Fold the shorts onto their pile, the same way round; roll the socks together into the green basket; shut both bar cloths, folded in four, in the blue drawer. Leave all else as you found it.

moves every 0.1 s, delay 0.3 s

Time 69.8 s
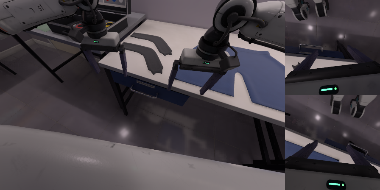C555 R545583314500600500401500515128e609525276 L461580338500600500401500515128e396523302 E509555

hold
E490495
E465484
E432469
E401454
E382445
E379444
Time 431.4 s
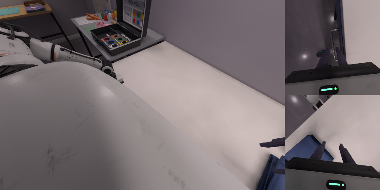C555 R604594254500600500513500599060e615540181 L452648351500600500579500561031e397536326 E545555

L500505500
L500506500
L500506500
L500505501
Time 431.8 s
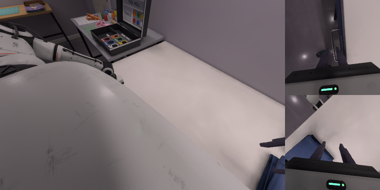C555 R604594254500600500513500599060e615540181 L452651351500600500579500561031e398536327 E545555

L500505501
L501506500
L501506500
L500505500
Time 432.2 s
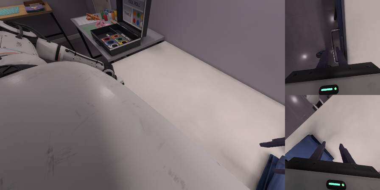C555 R604594254500600500513500599060e615540181 L452653351500600500579500561031e400536329 E545555

L500505500
L500506501
L500506501
L500505500
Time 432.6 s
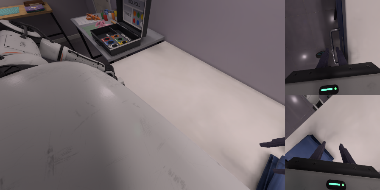C555 R604594254500600500513500599060e615540181 L452656351500600500579500561031e401537330 E545555

L500505500
L500506500e503503501
L500506500e503503501
L500505500e503502502
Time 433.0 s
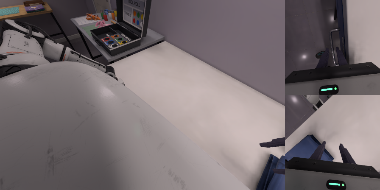C555 R604594254500600500513500599060e615540181 L453658351500600500579500561031e403537331 E545555

L501505500e504502502
L501505501e503503502
hold
L500501500
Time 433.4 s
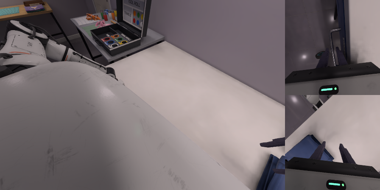C555 R605594254500600500513500599060e615540181 L453660351500600500579500561031e404538332 E545555

hold
hold
L500500500500500500495
hold
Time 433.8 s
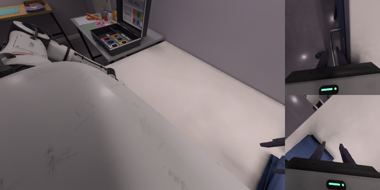C555 R604594254500600500513500599060e615540181 L453662351500600500579500561031e405539333 E545555

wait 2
L500499500501500500495
hold
L500500500500500500495
hold
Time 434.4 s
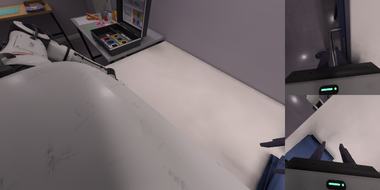C555 R604594254500600500513500599060e615540181 L453661351500600500579500561022e405539333 E545555

L500500500500500500495
L500500500
L499500500500500500497
hold
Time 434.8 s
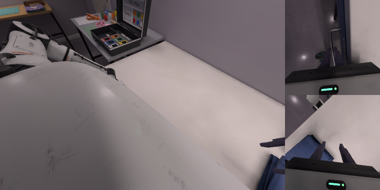C555 R604594254500600500513500599060e615540181 L453661351500600500579499561012e405538333 E545555

L499500500500501501497
L500500500500501501497
L500500500500501500504
hold
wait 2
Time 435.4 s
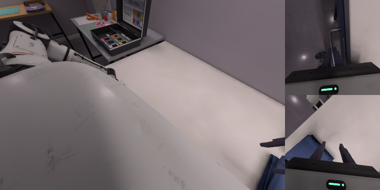C555 R604594254500600500513500599060e615540181 L453661351500600501579500562012e405539333 E545555

L499500499
hold
L498500498
L496500497
L494500496
L493500494
L491500493
L489500492
L488500491
